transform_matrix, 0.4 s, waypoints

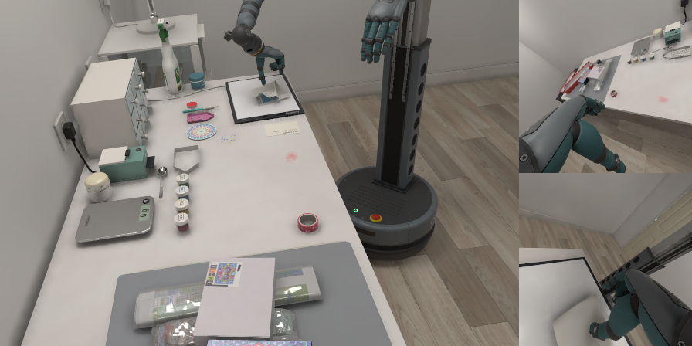R 290 -328 809, -9 6 -99, -98 17 10, 47, tips 15 5 124, 15 89 126, 6 44 74, -10 41 66, -21 39 59. L 478 149 1049, 0 0 -100, -100 0 0, 96, tips 15 12 123, 21 -106 124, 4 -106 125, -13 -107 122, -28 -104 102. Camera 1471 609 1459, -61 -54 -58, -61 78 -9
right matrix: -0.177 -0.980 -0.089 0.290 -0.983 0.172 0.061 -0.328 -0.044 0.098 -0.994 0.809; gripper: 0.047; thumb: 0.015 0.005 0.124; index: 0.015 0.089 0.126; middle: 0.006 0.044 0.074; ring: -0.010 0.041 0.066; little: -0.021 0.039 0.059
left matrix: 0.001 -1.000 -0.002 0.478 -1.000 -0.001 0.001 0.149 -0.001 0.002 -1.000 1.049; gripper: 0.096; thumb: 0.015 0.012 0.123; index: 0.021 -0.106 0.124; middle: 0.004 -0.106 0.125; ring: -0.013 -0.107 0.122; little: -0.028 -0.104 0.102

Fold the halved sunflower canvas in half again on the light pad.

right matrix: -0.180 -0.983 -0.032 0.297 -0.984 0.180 0.019 -0.319 -0.013 0.035 -0.999 0.812; gripper: 0.039; thumb: 0.015 0.011 0.124; index: 0.015 0.085 0.126; ring: -0.010 0.041 0.065; little: -0.022 0.040 0.059
left matrix: 0.001 -1.000 -0.002 0.478 -1.000 -0.001 0.002 0.149 -0.002 0.002 -1.000 1.049
